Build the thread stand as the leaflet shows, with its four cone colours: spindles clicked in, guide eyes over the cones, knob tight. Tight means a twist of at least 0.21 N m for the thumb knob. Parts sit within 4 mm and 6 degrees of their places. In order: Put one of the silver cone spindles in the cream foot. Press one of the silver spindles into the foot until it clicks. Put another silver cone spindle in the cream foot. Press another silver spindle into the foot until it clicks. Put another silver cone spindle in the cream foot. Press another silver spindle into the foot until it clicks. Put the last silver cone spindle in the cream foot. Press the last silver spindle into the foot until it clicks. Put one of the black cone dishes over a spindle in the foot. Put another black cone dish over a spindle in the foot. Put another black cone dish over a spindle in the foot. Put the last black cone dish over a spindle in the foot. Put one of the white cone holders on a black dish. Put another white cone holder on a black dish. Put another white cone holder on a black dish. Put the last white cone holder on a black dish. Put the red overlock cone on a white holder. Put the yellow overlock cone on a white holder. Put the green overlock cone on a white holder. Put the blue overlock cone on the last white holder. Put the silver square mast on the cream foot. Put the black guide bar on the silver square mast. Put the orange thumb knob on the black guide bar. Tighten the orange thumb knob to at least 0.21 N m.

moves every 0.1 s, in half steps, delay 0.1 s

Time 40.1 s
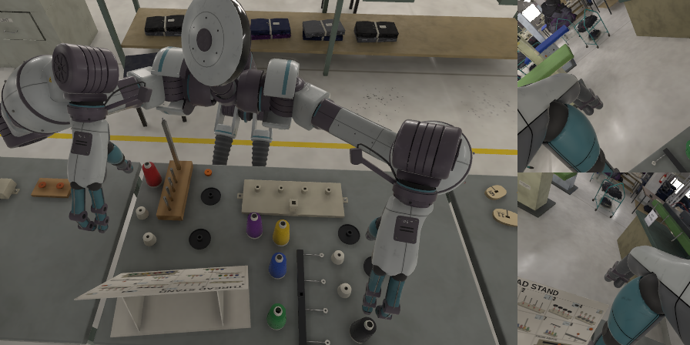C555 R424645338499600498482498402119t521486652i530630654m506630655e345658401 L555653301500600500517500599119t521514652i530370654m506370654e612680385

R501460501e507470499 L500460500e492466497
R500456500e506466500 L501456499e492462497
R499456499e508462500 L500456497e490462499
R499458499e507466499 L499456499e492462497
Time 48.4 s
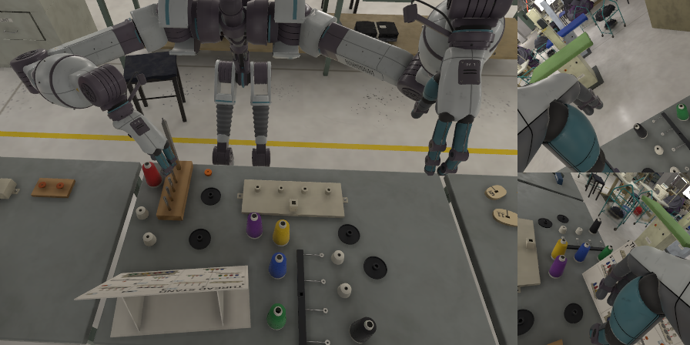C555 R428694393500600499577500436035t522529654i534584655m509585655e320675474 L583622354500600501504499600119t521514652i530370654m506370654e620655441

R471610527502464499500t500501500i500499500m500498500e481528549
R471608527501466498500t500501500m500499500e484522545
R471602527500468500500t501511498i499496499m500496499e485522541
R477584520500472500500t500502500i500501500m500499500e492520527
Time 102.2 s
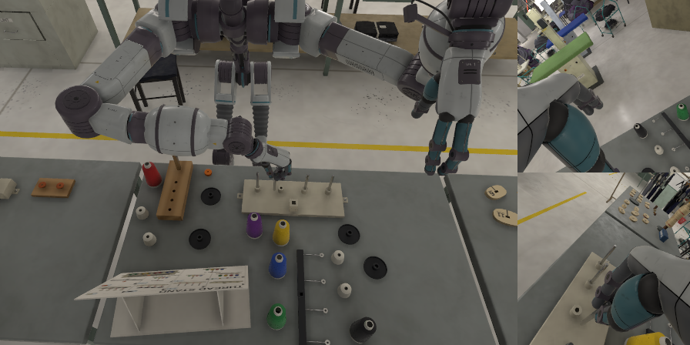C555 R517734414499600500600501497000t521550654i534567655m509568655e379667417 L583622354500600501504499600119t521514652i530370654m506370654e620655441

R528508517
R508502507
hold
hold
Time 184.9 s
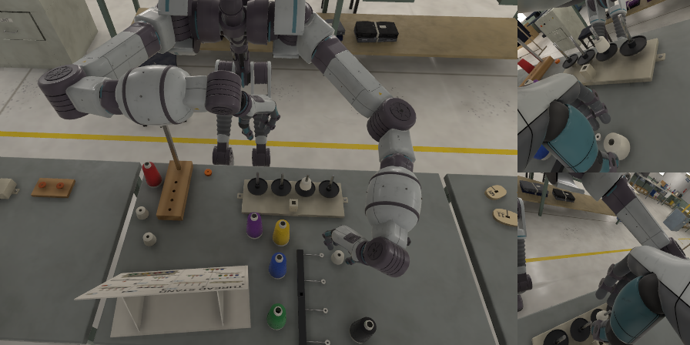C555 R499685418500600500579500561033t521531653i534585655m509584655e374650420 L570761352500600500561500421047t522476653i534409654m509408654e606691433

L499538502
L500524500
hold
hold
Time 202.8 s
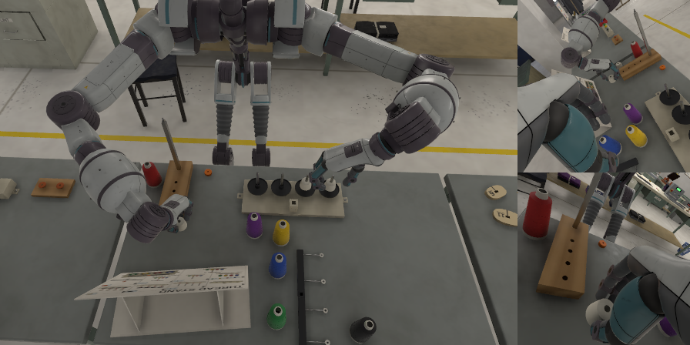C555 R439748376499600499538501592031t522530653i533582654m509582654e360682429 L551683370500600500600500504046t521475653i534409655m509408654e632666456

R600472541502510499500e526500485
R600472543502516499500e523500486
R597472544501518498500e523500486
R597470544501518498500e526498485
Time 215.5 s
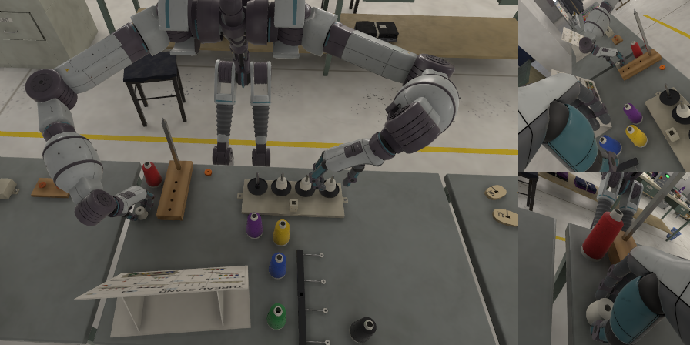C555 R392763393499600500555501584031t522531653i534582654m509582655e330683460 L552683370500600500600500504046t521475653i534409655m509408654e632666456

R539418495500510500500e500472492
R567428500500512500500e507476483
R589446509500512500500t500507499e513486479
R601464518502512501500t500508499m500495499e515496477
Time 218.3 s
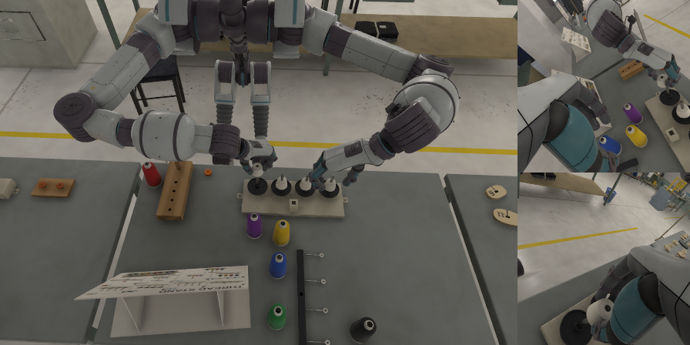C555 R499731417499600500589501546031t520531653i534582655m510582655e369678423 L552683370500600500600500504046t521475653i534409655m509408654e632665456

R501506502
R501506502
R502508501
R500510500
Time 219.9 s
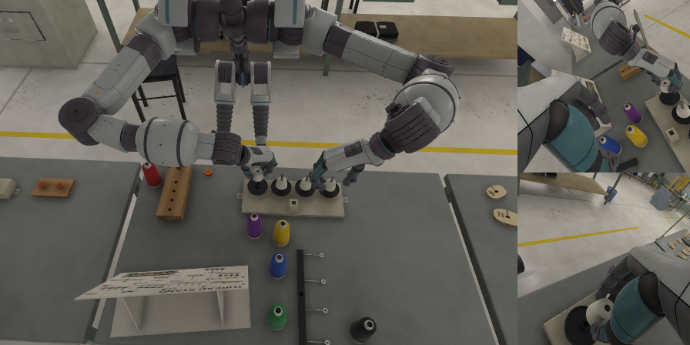C555 R499742418500600500589500546031t522531653i534582655m510582655e370685424 L551683370500600500600500504046t521475653i534409655m509408654e632665456

R500552500t499507499i499497499e500526506
R500540500m499496499e501520504
R500522500e499510502
R500510500
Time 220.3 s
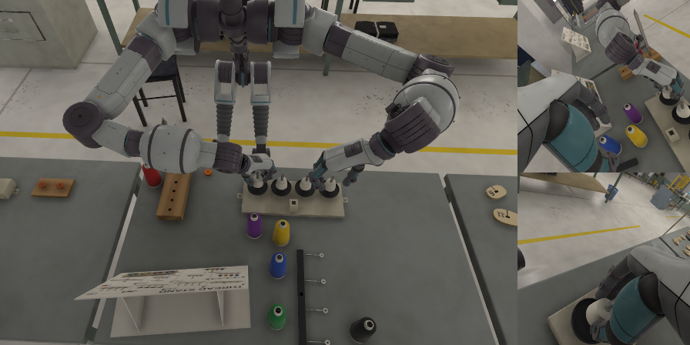C555 R499751418500600500589500547031t521531653i533582654m509582655e370689425 L552683370500600500600500504046t521475653i534409655m509408654e632666456

hold
Ri500497499
Rt500509498m500496498
R499502498t500507499m500497499
Rt500502500i500499500m500499500
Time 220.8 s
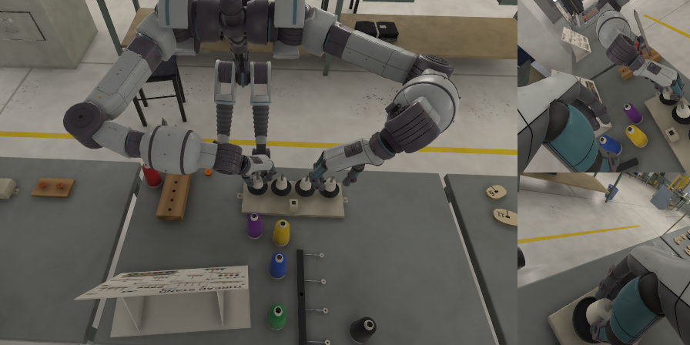C555 R499752418500600500589500547031t521531653i534582654m509582654e370689425 L552683370500600500600500504046t521475653i534409655m509408654e632666456

Rt500499500i499500500m500500501
Ri499501500m500501500
Rt500499500
Rt500499500i500501500m500501500
Rt500496500i500503500m500503500
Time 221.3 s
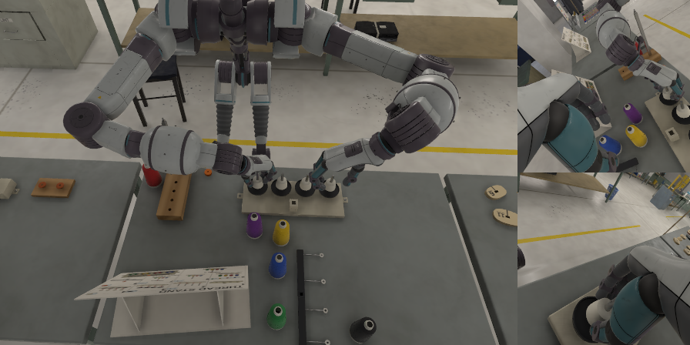C555 R499752418500600500589500546034t521529653i533583654m509583655e370689425 L552683370500600500600500504046t521475653i534409655m509408654e632666456

Rt500493500i500508500m500509500
Rt500495500i501509500
Rt500498500i501505500m500505500
hold
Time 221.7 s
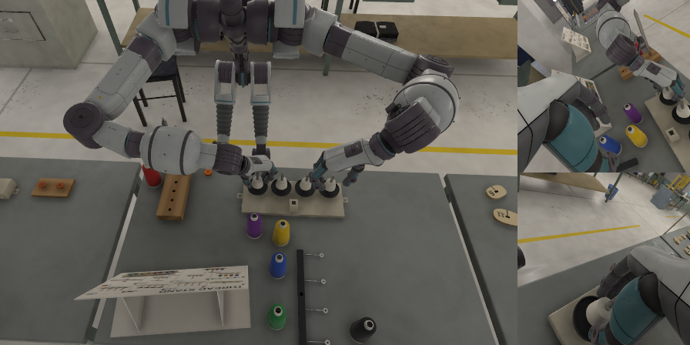C555 R499752418500600500589500546048t521524653i534592654m509591655e370689425 L552683370500600500600500504046t521475653i534409655m509408654e632666456

Rt500501500i500499500
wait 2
R500490500t500497500i500503500m500503500 L519500500500488500500
R500480500t500495500i500505500m500505500 L538500499500478500500
R502462501 L551498499500470500500
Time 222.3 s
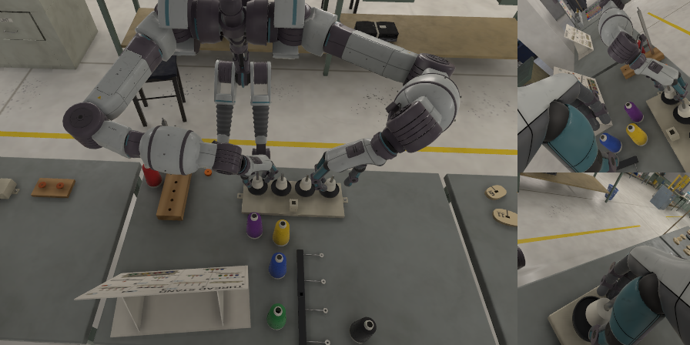C555 R499750417500600500589500546052t521522653i534594654m509594655e370688425 L555683370500600500599500512046t521475653i534409655m509408654e634665459

R501448502 L552498499500468500500
R502432501e498462493 L552498499500468500500
R495426503e491456495 L551500499500468500500
R466434517500492500500e470464510 L549498498500470500500
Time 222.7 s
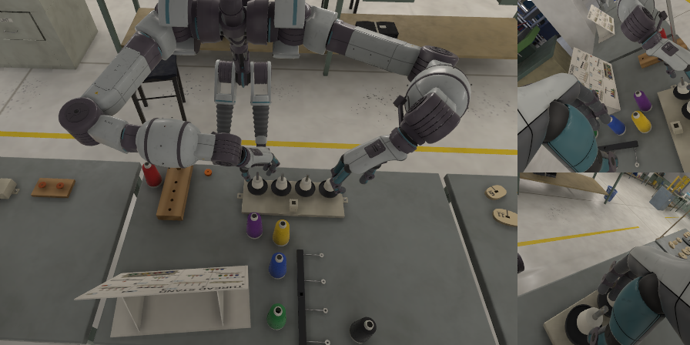C555 R499737418500600499589500546056t521520653i534596654m509597655e369681424 L566682369500600500594500534046t521475653i534409655m509408654e639664468

R431452535502484501500e443478529 L544500499500474500500
R407472545502478501500e428488543 L525498499500484500500
R396488546502476499500e423494552
R389498535502474501500e422498558 L498500499
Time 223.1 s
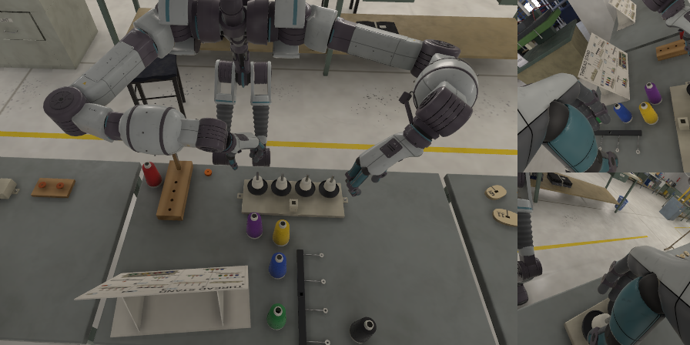C555 R482730426500600499581500558056t521520653i534596654m509597655e355678432 L572682369500600500589500546046t521475653i534409655m509408654e641664473

R386502517502474501500e427498559
R387502501502472501500e434496557
R386504488501474502500e441496555
R389504474501474502500e452492548
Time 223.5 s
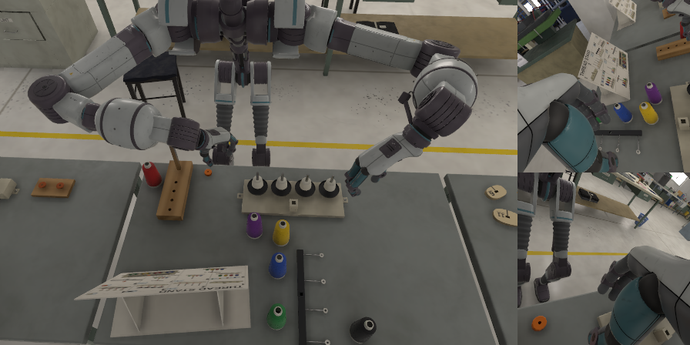C555 R459730428501600499569500572056t521520653i534596654m509597655e340677445 L572682369500600500589500546046t521475653i534409655m509408654e641664473

R389504466501474502500e460490542
R391504458501474502500e469490534
R393504455501474502500e474490530
R393502455501474502500e477490526
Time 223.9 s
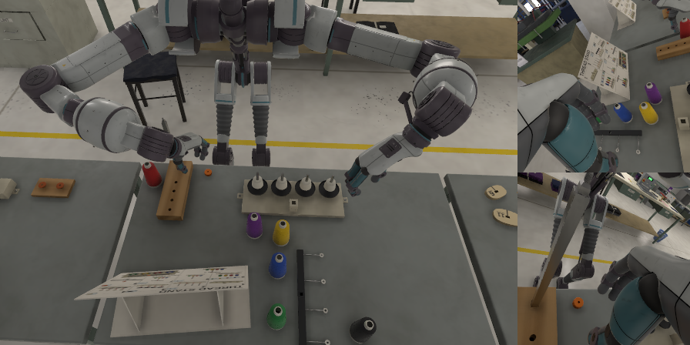C555 R436731420501600500554499584056t521520653i534596654m509597655e332675454 L572682369500600500589500546046t521475653i534409655m509408654e641664473

R391502458501474502500e477490526
R388504470499472502500e476490530
R389502487499472504500e471490539
R406502528499474504500e466488550
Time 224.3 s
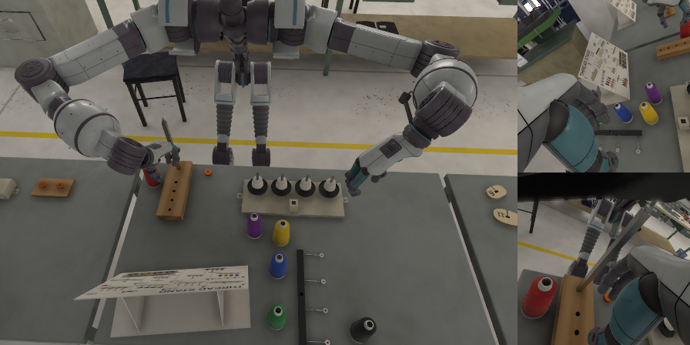C555 R413731415502600500537499593056t521520653i534596654m509597655e327673461 L572682369500600500589500546046t521475653i534409655m509408654e641664473

R429500562501476502500e461488559
R453500571501480502500
R473500561501484502500
R489502536
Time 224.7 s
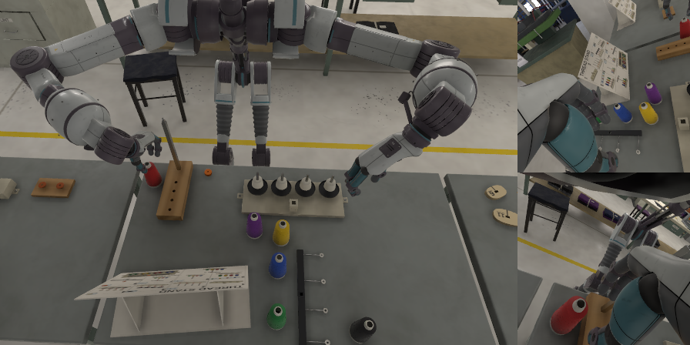C555 R403731427501600500523500597057t521520653i534596654m509597655e320672472 L572682369500600500589500546046t521475653i534409655m509408654e641664473

R496502511
hold
hold
R480530504500498500500
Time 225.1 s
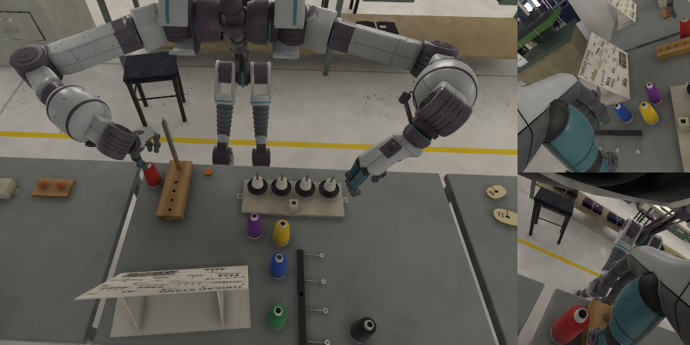C555 R402731429500600501522499597057t521520653i534596654m509597655e320672473 L572682369500600501589500546046t521475653i534409655m509408654e641664473

R465558506
R469564505
R487552500e498508506
R500546500498500501500
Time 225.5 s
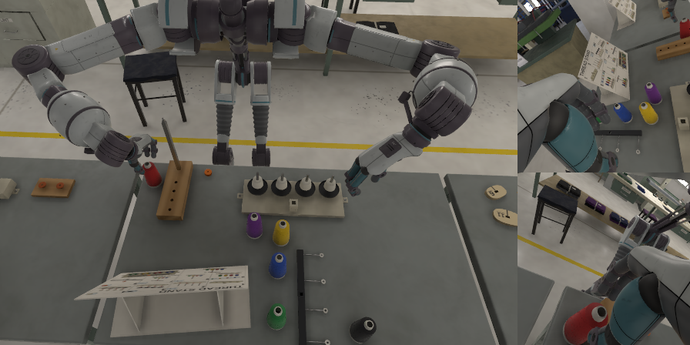C555 R397742430501600501521499598057t521520653i534596654m509597655e318675477 L572682369500600500589500546046t521475653i534409655m509408654e641664473

R502542501
R501534502
R498520499500500500500
R500510500
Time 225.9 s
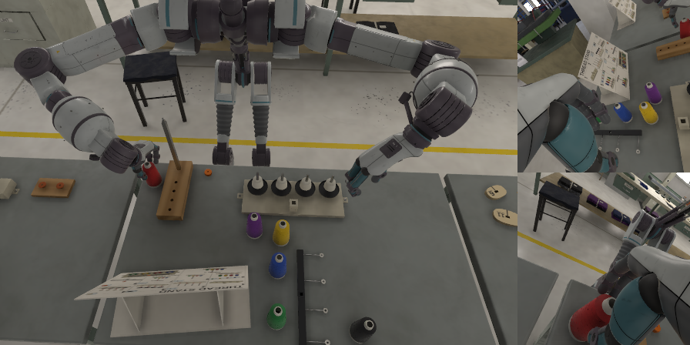C555 R397749430500600500521500598057t521520653i534596654m509597655e319677476 L572682369500600500589500546046t521475653i534409655m509408654e641664473

hold
hold
hold
Rt500505500i500497500m500496500
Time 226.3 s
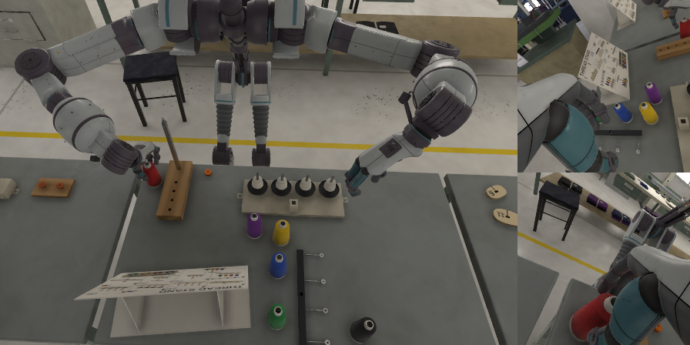C555 R397750430500600500521500598057t521520653i534596654m509597655e319677476 L572682369500600500589500546046t521475653i534409655m509408654e641664473

Rt500507500i500495500m500494500
hold
Rt500505500i500495500m500494500
Rt500504500i500496500m500494500
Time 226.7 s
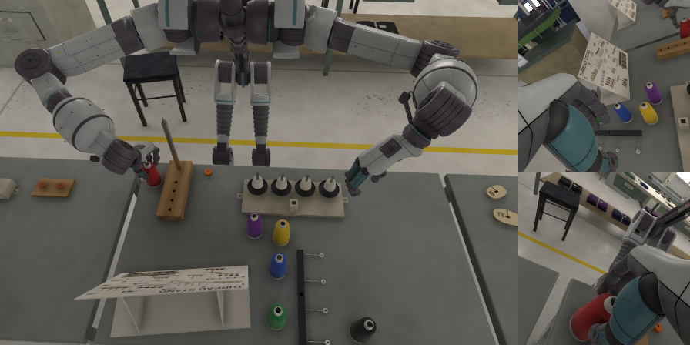C555 R397750430500600500521500598044t521526653i534591654m509591655e319677476 L572682369500600500589500546046t521475653i534409655m509408654e641664473

Rt500499500i500496501m500499500
Ri500496500m500500499
Ri500495500
Rt500504499i500499499m500497499
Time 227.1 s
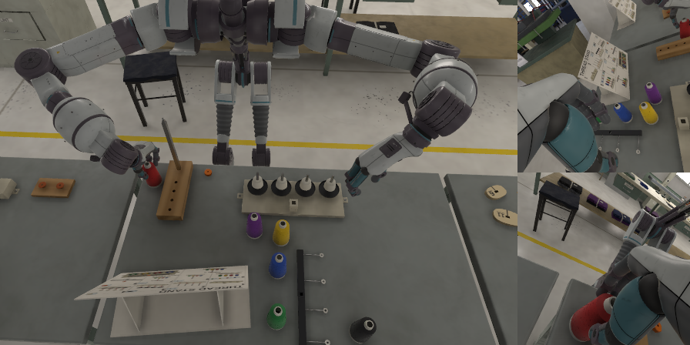C555 R397750430500600500521500598043t521525653i534587655m509590654e319677476 L572682369500600500589500546046t521475653i534409655m509408654e641664473

Rt501510498i499498499m500495499
Rt501514498i499496499m500493499
Ri499494499
Rm500493498
Rt500510498i499495499m500494498
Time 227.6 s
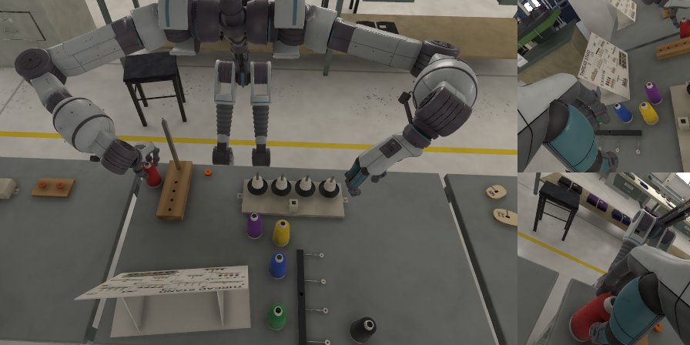C555 R397750430500600500521500598040t522527653i534587654m509588655e319677476 L572682369500600500589500546046t521475653i534409655m509408654e641664473

Rt500508499i500496500m500495499
hold
hold
R501476498500502500500
R503452490500506500500
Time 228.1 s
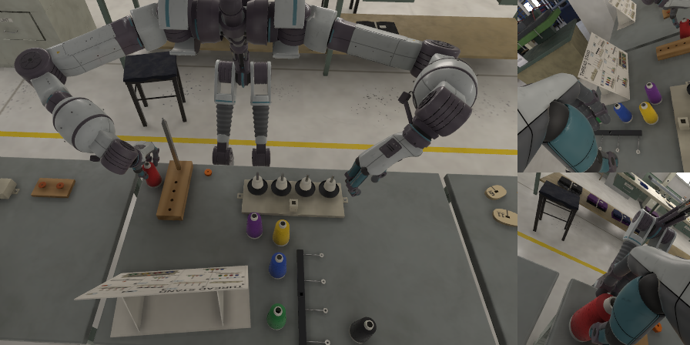C555 R397748430500600500522500598040t521527653i534587655m509588655e319677476 L572682369500600500589500546046t521475653i534409655m509408654e641664473

R512432468500514500500
R521430444500520500500e514480467
R537438421500522500500t501511498i499496499m500494498e528482444
R549454415500522500500t501512498i499495499e538490432
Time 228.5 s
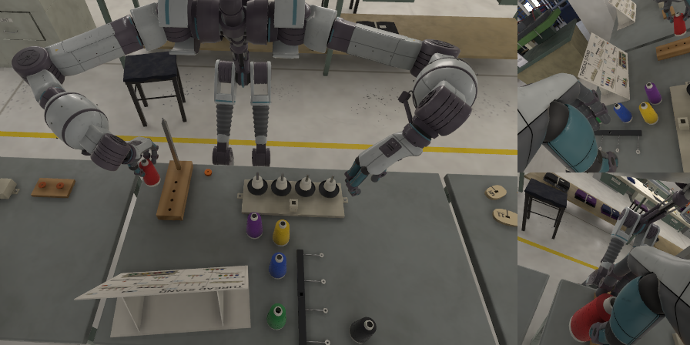C555 R401734419500600500534500594040t521527653i534587655m509588655e321673470 L572682369500600500589500546046t521475653i534409655m509408654e641664473

R569464425502522501500e543498429
R587464441500522500500e546498431
R598464459498522499500e547496435
R604464469498522499500e542494444
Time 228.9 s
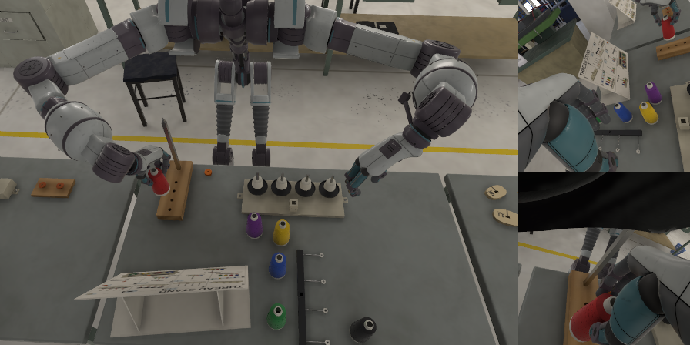C555 R418727406499600501549500587040t521527653i534586655m509588655e331672455 L572682369500600501589500546046t521475653i534409655m509408654e641664473

R606468476498524499500e544494446
R608470481498524499500e545498449
R610470483499522498500e547494450
R609470487499522498500e551492449
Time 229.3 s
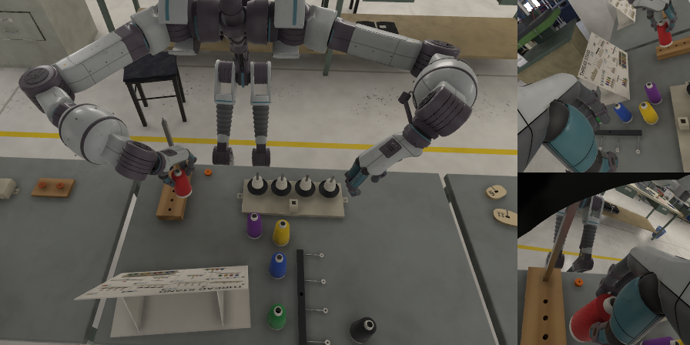C555 R440720401499600500562500578040t521527653i534586655m509588655e341671443 L572682369500600501589500546046t521475653i534409655m509408654e641664473

R610470490499522498500e550492453
R611472492499524498500e551494455
R611472494499524498500e553490456
R610474496499524498500e555490458
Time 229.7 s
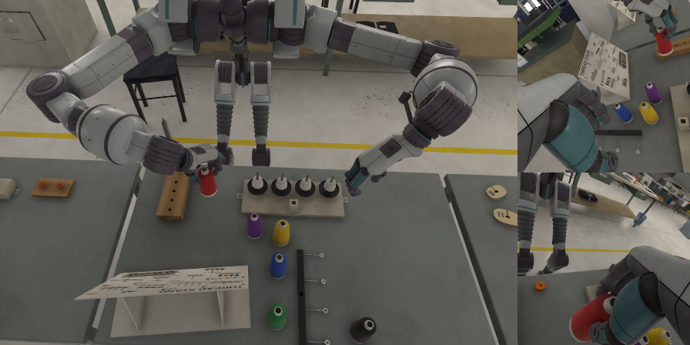C555 R463714399499600500575500567040t521527653i534586655m509588655e353669433 L572682369500600500589500546046t521475653i534409655m509408654e641664473

R611476499499522498500e559486457
R613478501499522498500e561484458
R613482507498522499500e562486461
R612484511498524499500e561486464
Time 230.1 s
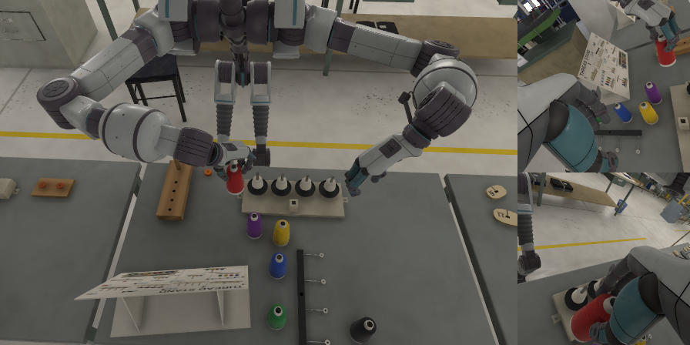C555 R486710398499600501584501554040t521527653i534586655m509588655e366665423 L572682369500600501589500546046t521475653i534409655m509408654e641664473

R612486516499524498500e562482467
R611492521499522498500e566482468
R611496528499522498500e568482471
R608502535499524498500e566482474
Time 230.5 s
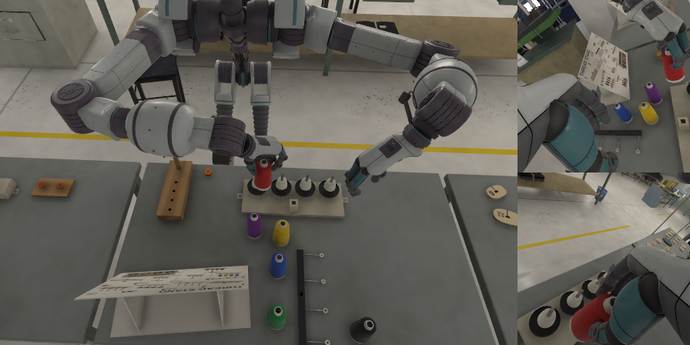C555 R510708402499600501592501539040t521527653i534586655m509588655e381661416 L572682369500600500589500546046t521475653i534409655m509408654e641664473

R606508543499524498500e566482476
R603512546499522498500e572480478
R600516548499522498500e571482480
R595514546497522497500e574478483
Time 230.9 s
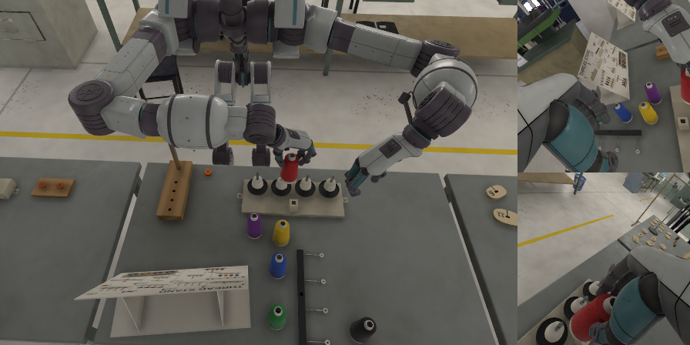C555 R531710410499600501597501523040t521527653i534586655m509588655e396656411 L572682369500600500589500546046t521475653i534409655m509408654e641663473

R578520541499518498500e560486487
R556516530499512498500e549490492
R529510515499506498500e522496496
R509504505
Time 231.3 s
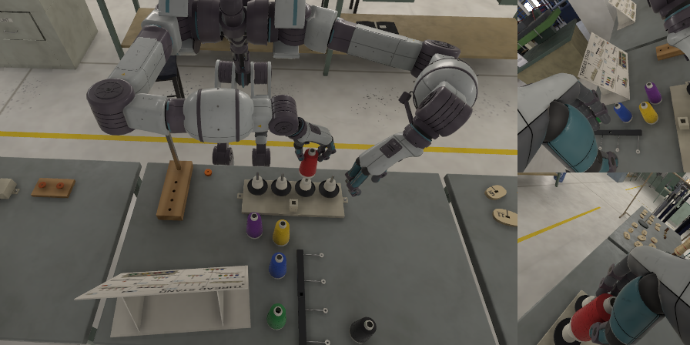C555 R544713416499600501599501514040t521527653i534586655m509588655e407654409 L572682369500600500589500546046t521475653i534409655m509408654e641664473

hold
hold
R500518500m499493498
R501540498
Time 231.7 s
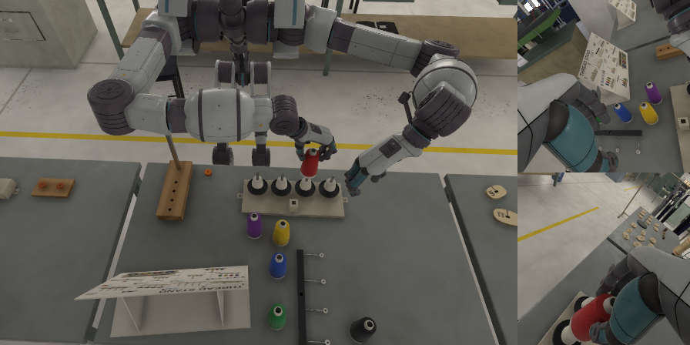C555 R544714416500600500599500513040t521527653i534586655m509588655e406655409 L572682369500600500589500546046t521475653i534409655m509408654e641664473

R501558498
R501562498e504528499
R500558500
R500544500
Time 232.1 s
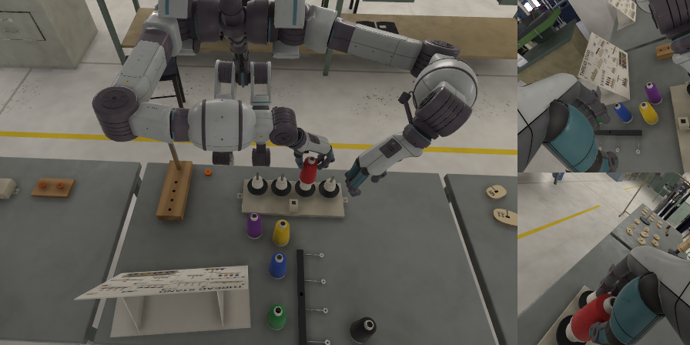C555 R544726416500600500599500513040t521527653i534586655m508588655e407661409 L572682369500600500589500546046t521475653i534409655m509408654e641663473

R499538502
R499536502
R500536500
R500536500e500512500
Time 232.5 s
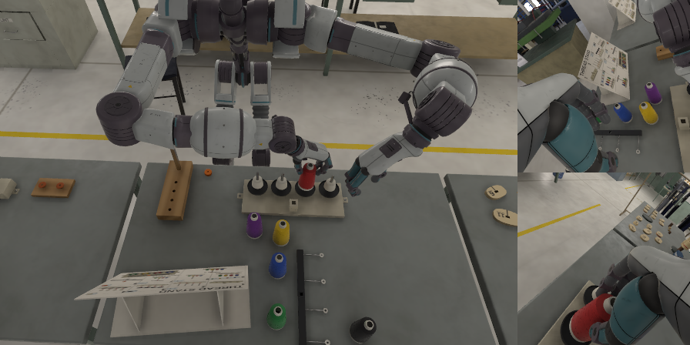C555 R544734416500600500599500514040t521527653i534586655m508588655e407666409 L572682369500600500589500546046t521475653i534409655m509408654e641663473

R500530500e500510500
R500520500
hold
hold
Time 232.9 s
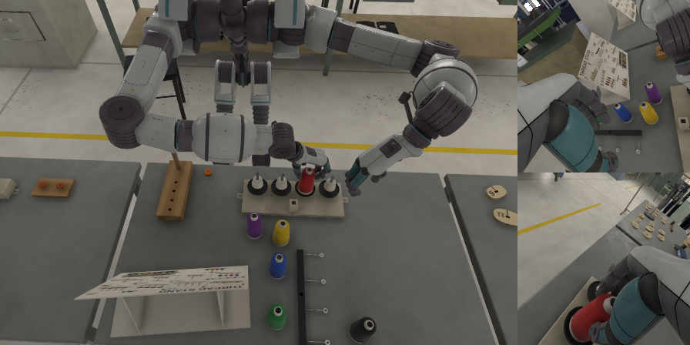C555 R544739416500600500599500514040t521527653i534586655m508588655e408668409 L572682369500600500589500546046t521475653i534409655m509408654e641664473

hold
hold
R500500500t500506499i500497499m500497499
Rt500501500i500499500m500499500
Rt500499500i500501500m500501500
